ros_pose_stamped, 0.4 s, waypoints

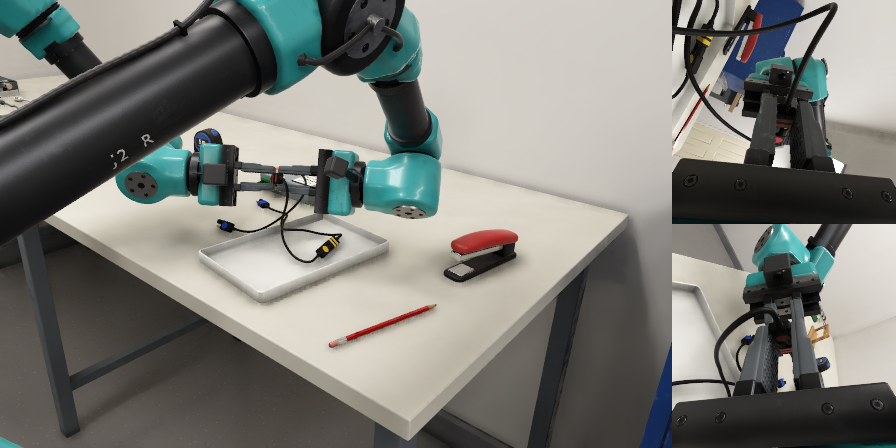R 636 -215 927, -21 98 -2, 34 9 94, 16. L 649 -169 918, 43 -90 -5, 34 12 93, 16. Camera -87 -621 1214, 84 38 -40, 42 -91 2
right_pose: {position: {x: 0.6359, y: -0.2149, z: 0.9275}, orientation: {x: -0.052, y: -0.711, z: -0.672, w: 0.199}}
right_gripper: {position: 0.0158}
left_pose: {position: {x: 0.6486, y: -0.1693, z: 0.9179}, orientation: {x: 0.665, y: 0.284, z: 0.026, w: 0.690}}
left_gripper: {position: 0.0158}

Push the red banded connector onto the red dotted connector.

right_pose: {position: {x: 0.6398, y: -0.2105, z: 0.9257}, orientation: {x: -0.059, y: -0.714, z: -0.672, w: 0.190}}
right_gripper: {position: 0.0000}
left_pose: {position: {x: 0.6419, y: -0.1756, z: 0.9209}, orientation: {x: 0.670, y: 0.270, z: 0.024, w: 0.692}}
left_gripper: {position: 0.0000}
